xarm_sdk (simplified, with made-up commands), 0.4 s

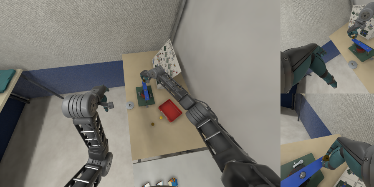R 698 -116 154, 0 0 -100, 84 54 0, 11, tips 16 27 124, 16 62 126, 6 44 64, -10 41 57. L 451 141 380, 0 0 -100, -100 0 0, 96, tips 15 12 123, 21 -106 124, 4 -106 125, -13 -107 122. Base. Head -9 63. Camera 222 -9 848, 45 -7 -89, -15 -99 0
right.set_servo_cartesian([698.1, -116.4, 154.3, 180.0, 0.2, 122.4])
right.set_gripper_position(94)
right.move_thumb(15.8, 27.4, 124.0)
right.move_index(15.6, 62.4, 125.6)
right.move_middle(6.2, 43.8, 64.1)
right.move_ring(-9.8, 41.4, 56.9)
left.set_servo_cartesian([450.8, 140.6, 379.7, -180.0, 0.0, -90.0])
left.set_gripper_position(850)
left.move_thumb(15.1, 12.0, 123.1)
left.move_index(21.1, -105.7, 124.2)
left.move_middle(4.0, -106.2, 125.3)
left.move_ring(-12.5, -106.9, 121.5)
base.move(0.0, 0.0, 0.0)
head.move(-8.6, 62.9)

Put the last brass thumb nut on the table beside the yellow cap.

right.set_servo_cartesian([648.5, -124.3, 181.1, 180.1, 0.0, 130.4])
right.set_gripper_position(0)
right.move_thumb(16.0, 44.6, 119.1)
right.move_index(18.4, 44.4, 119.6)
right.move_middle(6.2, 44.8, 63.1)
right.move_ring(-9.8, 42.4, 55.9)
left.set_servo_cartesian([450.7, 140.1, 379.6, -180.0, 0.0, -90.0])
head.move(-8.6, 62.8)
